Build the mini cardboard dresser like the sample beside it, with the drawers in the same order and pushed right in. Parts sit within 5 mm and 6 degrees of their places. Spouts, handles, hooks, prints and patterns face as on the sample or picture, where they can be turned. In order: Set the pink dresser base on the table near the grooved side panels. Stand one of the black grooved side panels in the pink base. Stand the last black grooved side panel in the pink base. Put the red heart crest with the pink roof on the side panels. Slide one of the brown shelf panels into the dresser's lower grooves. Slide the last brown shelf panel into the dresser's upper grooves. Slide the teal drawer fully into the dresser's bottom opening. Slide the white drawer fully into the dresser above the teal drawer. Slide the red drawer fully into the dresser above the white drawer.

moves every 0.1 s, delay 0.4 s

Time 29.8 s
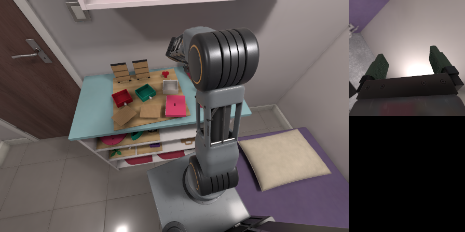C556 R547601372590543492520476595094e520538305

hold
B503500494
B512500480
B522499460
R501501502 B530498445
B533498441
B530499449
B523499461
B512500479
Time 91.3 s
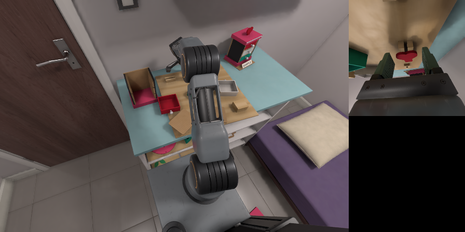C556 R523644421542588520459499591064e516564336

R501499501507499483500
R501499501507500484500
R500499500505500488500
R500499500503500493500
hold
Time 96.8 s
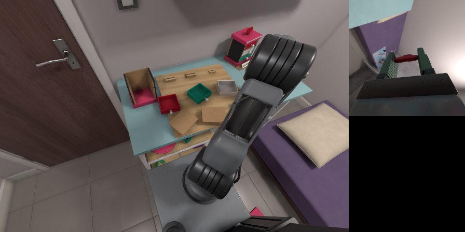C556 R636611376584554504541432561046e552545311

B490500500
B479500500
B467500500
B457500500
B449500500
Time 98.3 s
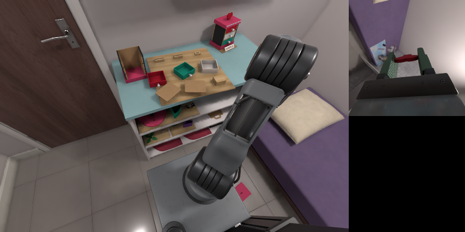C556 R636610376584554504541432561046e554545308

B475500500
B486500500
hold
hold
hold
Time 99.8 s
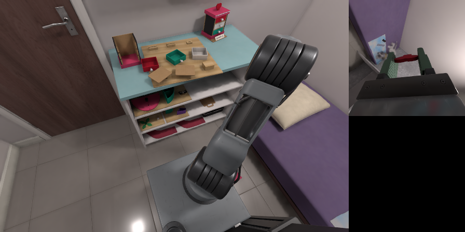C556 R636611376584554504541432561046e553545311

R500526500e501522502
R500523500e500521501
R500521500e500521500
R500520500e500521500
R500521500e500521500
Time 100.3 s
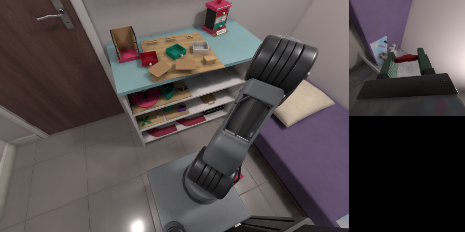C556 R636612376584554504541432561046e553546311

R500521500e500521500
R500520500e500521500
R500520500e500521500
R500520500e500521500
R500522500e500521500
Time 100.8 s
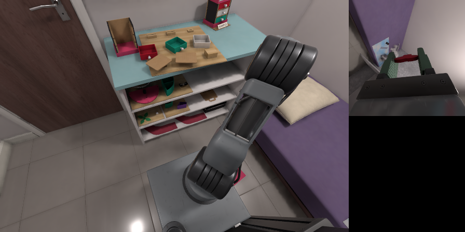C556 R636612376584554504541432561046e553545312

R500521500e500521500
R500521500e500521500
R500519500e499520499
R500519500e499520499
R500521500e500521500
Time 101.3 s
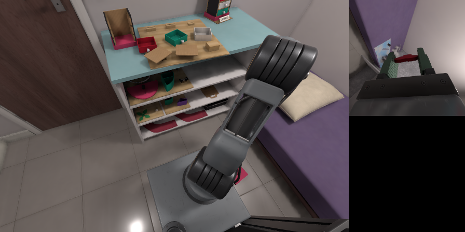C556 R636612376584554504541432561046e553546312

R500522500e500521500
R500522500e500521500
R500520500e500521500
R500520500e499521499
R500521500e500521500
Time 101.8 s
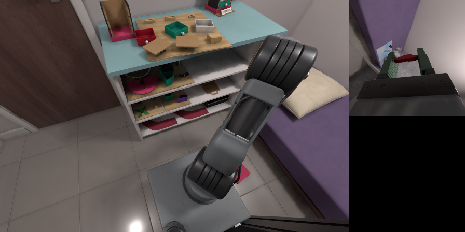C556 R636612376584554504541432561046e553545312

R500521500e500521500
R500521500e500521500
R499522500e500522500
R499522500e500522500
R500522500e500522500
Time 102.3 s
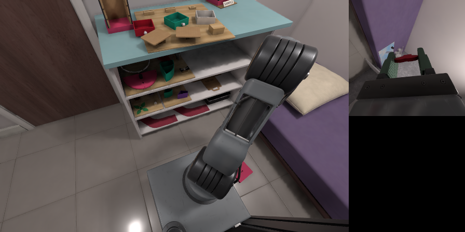C556 R636612376584554504541432561046e553545312

R500521500e500521500
R500520500e500521500
R500521500e500521500
R500521500e500521500
R500521500e500521500
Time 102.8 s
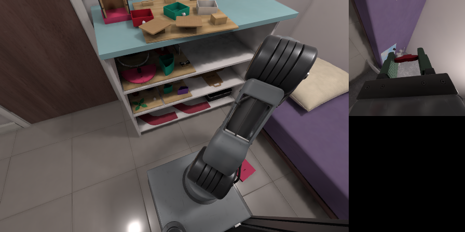C556 R636612376584554504541432561046e553546312

R500520500e500521500
R500521500e500521500
R500520500e500521500
R500519500e500521499
R500516500e499520498
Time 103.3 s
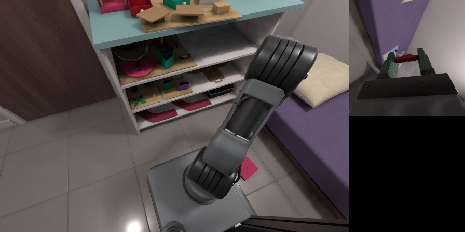C556 R636612376584554504541432561046e553545312

R500514500e499517498
R500510500e500512499
R500506500e500506500
R500503500
hold
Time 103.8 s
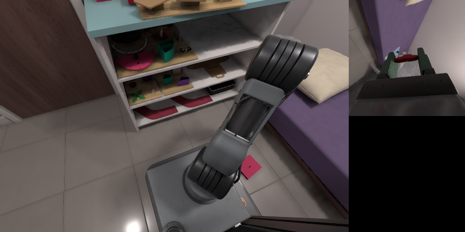C556 R636610376584554504540432561046e553545311

hold
hold
R500504498499500501500
R500510495498500503500
R499521490495500508500
R498532485492500512500
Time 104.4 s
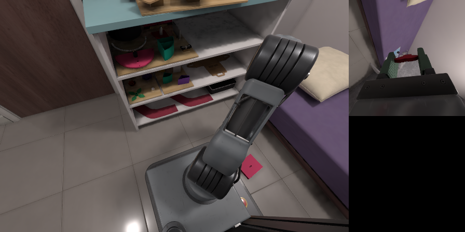C556 R636610376584554504541432561046e553545311

R498540481491500514500
R498543479491500516500
R498545478491500517500
R497545478492500517500
R497548478493500518500
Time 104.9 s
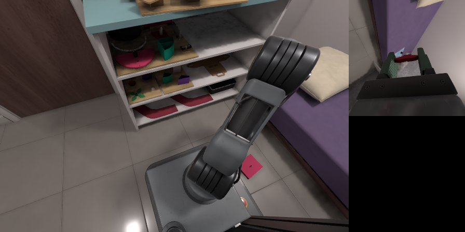C556 R635621371577564499549443566046e555547312

R497548477495500518500
R497548477496500518500
R496549476497500518500
R496550476498501518500
R497549476500501518500
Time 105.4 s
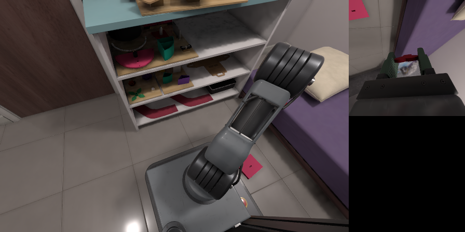C556 R634645360554584488562471573046e564553314

R497549477502501517500
R496548477503501516500
R496548477504502515500
R497548477505503514500
R497548478506503513500
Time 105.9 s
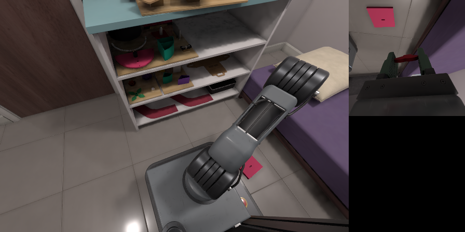C556 R632673346521597485569496572046e577564315

R497548478507503512500
R497547478508504510500
R497548477508505509500
R498547478508505507500
R498547478509505506500
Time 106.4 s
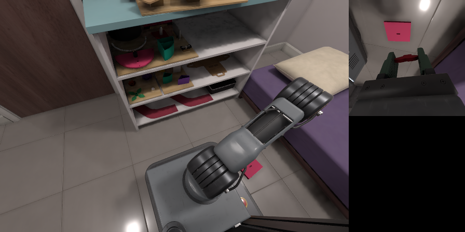C556 R630699334495600494572507569046e590580311

R498547478510505504500
R499547479509506502500
R500544480508506501500
R500540482507505500500
R500528486505504499500
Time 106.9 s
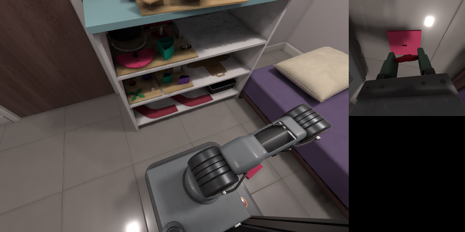C556 R629724322482598511577507563046e601600302

R500515492503503499500
R500505497501501499500
hold
R500500501
hold
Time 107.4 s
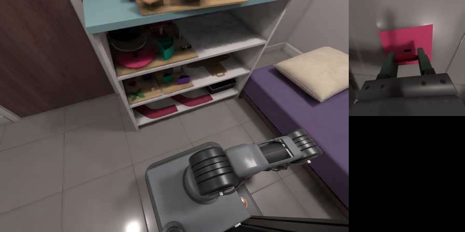C556 R629741315484596523582500557046e604616294

hold
R500504501
R499508501500501501500
R499510502
R499510502500501501500
